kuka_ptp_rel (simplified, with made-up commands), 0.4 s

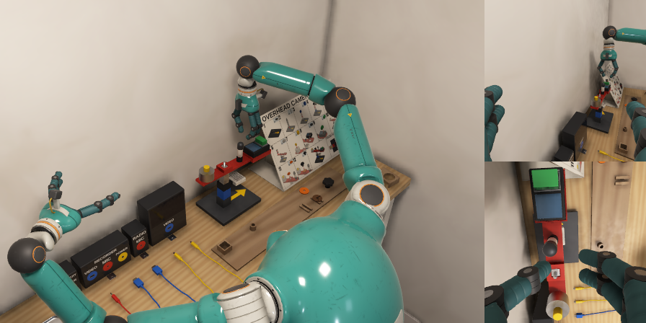R joints 119 64 -90 70 -65 100 31, 532 -271 307, -3 3 -100, -100 0 3, 29, tips 0 -24 146, 12 22 147, -12 22 146. L joints 56 49 39 93 103 -97 62, 467 343 469, 50 -87 -7, -87 -49 -11, 126, tips 0 75 145, 12 -74 147, -12 -74 147. Torso joints 476. Base. Camera -445 738 1297, 55 -56 -62, -70 -71 2

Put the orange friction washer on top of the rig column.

R: PTP_REL {A1 -0.06, A2 0.01, A3 0.00, A4 0.06, A5 -0.02, A6 -0.07, A7 0.02}
R: GRIP(65.2)
R: SET_thumb({thumb_x 0.0, thumb_y -21.9, thumb_z 4.3})
R: SET_index({index_x 0.0, index_y 24.2, index_z 3.0})
R: SET_middle({middle_x 0.0, middle_y 23.6, middle_z 4.1})
